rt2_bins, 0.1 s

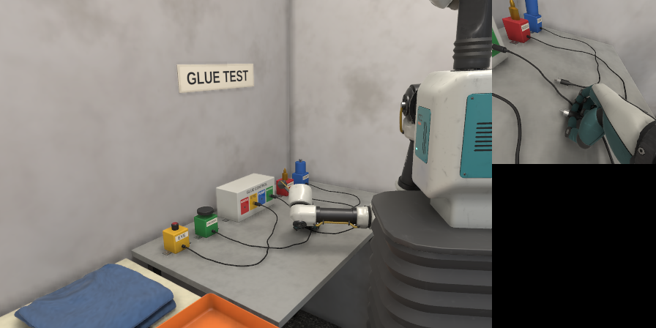R 339 -456 -4, 29 -26 -92, -66 -75 0, 3, tips 18 31 107, 21 54 108, 7 44 72, -9 40 64, -21 39 58. Base. Camera 312 785 569, 18 -95 -25, -98 -17 -4

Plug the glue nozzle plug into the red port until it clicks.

0 130 128 133 128 128 128 255 128 129 127 128 127 128 128 128 127 128 128 127 128 128 128 128 128 128
